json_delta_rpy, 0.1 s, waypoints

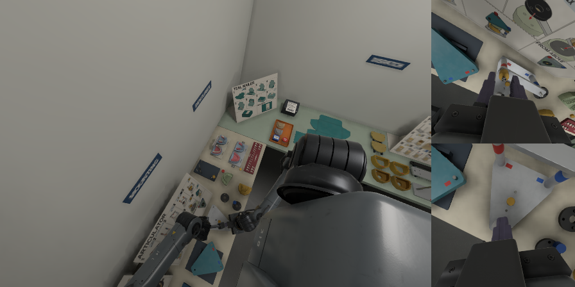R 116 -75 51, 31 23 -92, 59 -80 0, 0. L 230 -8 132, 0 0 -100, 37 -93 0, 32. Base. Camera 188 -58 1017, 21 -43 -88, -90 -43 0

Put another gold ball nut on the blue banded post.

{"right": {"position": {"x": 50.6, "y": -65.8, "z": 4.8}, "rotation": {"roll": -3.6, "pitch": 5.0, "yaw": -0.2}, "grip": 0.38}, "left": {"position": {"x": -6.4, "y": 12.7, "z": 15.6}, "rotation": {"roll": 2.8, "pitch": 0.1, "yaw": 24.1}}, "base": {"forward": 0.2, "left": 0.0, "turn_left": 0.0}}
